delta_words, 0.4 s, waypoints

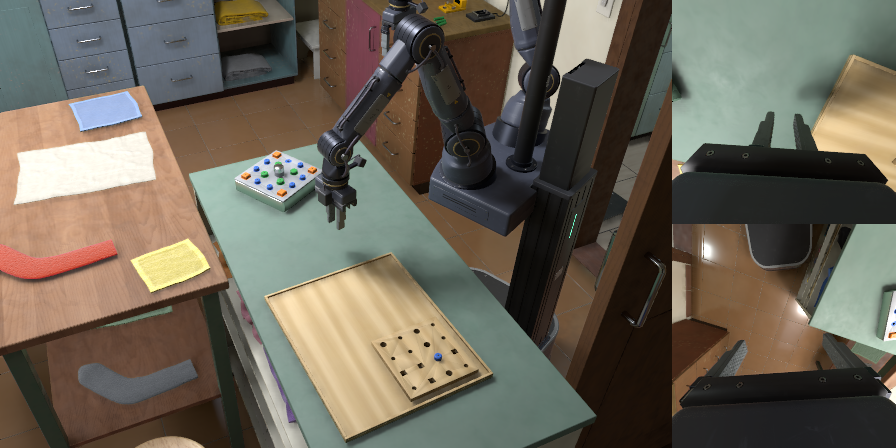R 186 849 1891, 0 100 0, -67 0 -74, 110. L -6 1059 1296, 0 100 0, 63 0 -77, 27. Base. Camera 1157, 0 64 77, 100 1 0

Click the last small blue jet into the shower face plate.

R right 0 L right 77 near 130 cw 6 B500500500
